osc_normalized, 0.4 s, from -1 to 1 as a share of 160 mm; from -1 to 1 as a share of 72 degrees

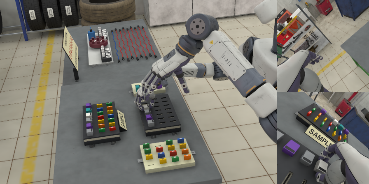R 566 -363 907, 1 0 -100, 99 10 1, 29, tips 14 25 124, 24 68 125, 6 69 124, -10 43 56, -22 42 51. L 501 303 1365, 0 0 -100, -100 0 0, 96, tips 15 12 123, 21 -106 124, 4 -106 125, -13 -107 122, -28 -104 102. Base. Camera 563 1287 1922, 2 -87 -49, -100 2 -8

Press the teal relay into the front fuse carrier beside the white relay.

[0.011, -0.058, 0.190, 0.000, 0.000, 0.000, 0.23, 0.004, -0.006, 0.000, -0.006, 0.011, 0.000, 0.000, 0.002, 0.006, 0.004, -0.012, 0.043, 0.005, -0.015, 0.041, 0.000, 0.000, 0.000, 0.000, 0.000, 0.000, -1.00, 0.000, 0.000, 0.000, 0.000, 0.000, 0.000, 0.000, 0.000, 0.000, 0.000, 0.000, 0.000, 0.000, 0.000, 0.000, 0.000, 0.000, 0.000]
